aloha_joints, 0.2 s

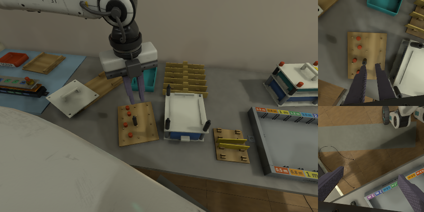R joints 139 88 -116 116 -78 109 -132, 329 -425 218, 0 0 -100, 30 95 0, 128. L joints 120 58 -116 123 -78 82 111, 376 248 142, 1 0 -100, 77 -63 1, 21. Torso joints 332. Base. Head 29 52. Camera 136 36 495, 54 30 -78, 48 -88 0
[2.094, 1.018, -2.026, 2.146, -1.355, 1.426, 1.934, 0.16, 2.424, 1.530, -2.031, 2.031, -1.360, 1.910, -2.306, 1.00, 0.332, 0.000, 0.000, 0.000, 0.500, 0.901]

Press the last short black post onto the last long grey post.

[2.049, 1.077, -2.068, 2.222, -1.436, 1.390, 1.960, 0.16, 2.424, 1.529, -2.031, 2.031, -1.361, 1.909, -2.306, 1.00, 0.333, 0.000, 0.000, 0.000, 0.500, 0.901]
